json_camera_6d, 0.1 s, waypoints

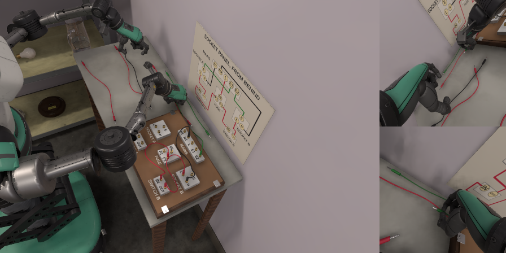R -65 -106 1150, -12 51 85, 89 -32 32, 0, tips 18 38 105, 19 55 108, 7 45 63, -10 42 56, -22 42 51. L -231 -301 1113, -11 57 82, -99 -1 -12, 37, tips 15 -11 112, 15 -82 114, 7 -43 74, -10 -40 66, -21 -39 60. Base. Camera 900, 10 -57 -82
{"right": {"position": [-0.065, -0.106, 1.150], "rotation": [-0.434, -0.800, 0.415, 0.893, -0.320, 0.317], "gripper": 0.000, "thumb": [0.018, 0.038, 0.105], "index": [0.019, 0.055, 0.108], "middle": [0.007, 0.045, 0.063], "ring": [-0.010, 0.042, 0.056], "little": [-0.022, 0.042, 0.051]}, "left": {"position": [-0.231, -0.301, 1.113], "rotation": [0.058, 0.823, -0.565, -0.993, -0.012, -0.120], "gripper": 0.037, "thumb": [0.015, -0.011, 0.112], "index": [0.015, -0.082, 0.114], "middle": [0.007, -0.043, 0.074], "ring": [-0.010, -0.040, 0.066], "little": [-0.021, -0.039, 0.060]}, "base": [0.000, 0.000, 0.000]}

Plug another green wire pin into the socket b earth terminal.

{"right": {"position": [-0.066, -0.115, 1.129], "rotation": [-0.434, -0.800, 0.414, 0.893, -0.319, 0.318], "gripper": 0.001, "thumb": [0.019, 0.042, 0.104], "index": [0.020, 0.049, 0.104], "middle": [0.007, 0.045, 0.063], "ring": [-0.011, 0.042, 0.056], "little": [-0.021, 0.042, 0.051]}, "left": {"position": [-0.231, -0.300, 1.113], "rotation": [0.059, 0.823, -0.565, -0.994, -0.006, -0.112], "gripper": 0.037, "thumb": [0.015, -0.011, 0.113], "index": [0.015, -0.082, 0.114], "middle": [0.007, -0.043, 0.073], "ring": [-0.010, -0.040, 0.066], "little": [-0.021, -0.039, 0.059]}, "base": [0.000, 0.001, 0.000]}
